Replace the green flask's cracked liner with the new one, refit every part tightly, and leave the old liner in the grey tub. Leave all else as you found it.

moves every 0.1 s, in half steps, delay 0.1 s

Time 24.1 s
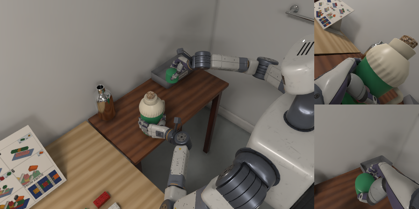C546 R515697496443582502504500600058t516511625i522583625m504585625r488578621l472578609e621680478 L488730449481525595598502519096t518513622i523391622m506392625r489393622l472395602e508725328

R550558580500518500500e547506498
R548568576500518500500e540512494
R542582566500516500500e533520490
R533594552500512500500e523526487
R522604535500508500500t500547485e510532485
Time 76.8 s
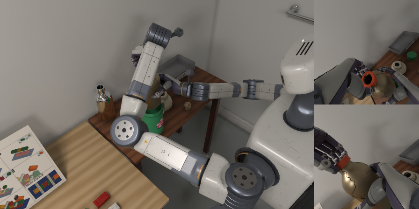C546 R487680450404521481481500598096t515480619i521614620m503615621r488615617l472612597e608700465 L487653451500600500554500416044t515484625i521424626m503426626r488432621l473430609e475648363

hold
Lt502465489
hold
R503500499
hold
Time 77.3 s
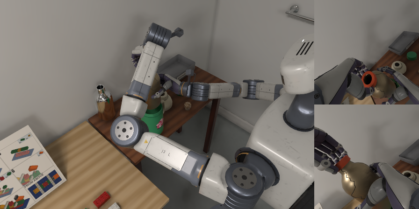C546 R487680451404521481481500598096t515480619i521614620m503615621r488615617l472612597e609700465 L487653451500600500554500416044t515484624i521424626m503425626r488432621l473430609e475648363

hold
R501498498
hold
hold
Rt500505503i500493504m501494503r500494503l500496503
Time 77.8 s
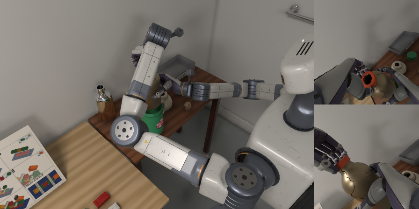C546 R487679450404521481481500598096t515480619i521614620m503615621r488615617l472612597e609700465 L487653451500600500554500416044t514484624i521424626m503425626r488432621l473430609e475648363

Ri500492504
Rt500505503i500491504m500495503r500494503l500492505
R500500500t500505502i500492503m500495502r500495502l500493504
Rt500506502i499500500m500495501r500496501
Rt500505502i500502500m500495501r500496501l500499501
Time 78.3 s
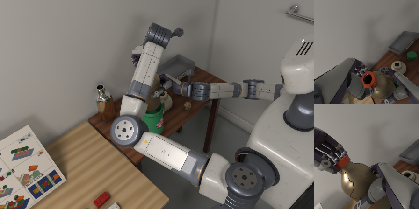C546 R487679450404521481481500598096t515486622i521604625m504608625r488608621l472604602e609700465 L487653451500600500554500416044t514484624i521424626m503425626r488432621l473430609e475648363

Rm500494500r500494500l500501500
Rt500497499m500495500
Ri500503499m500495500r500495500l501498501
Rm500495500r500495500l501497502
Rm500495500r500494500
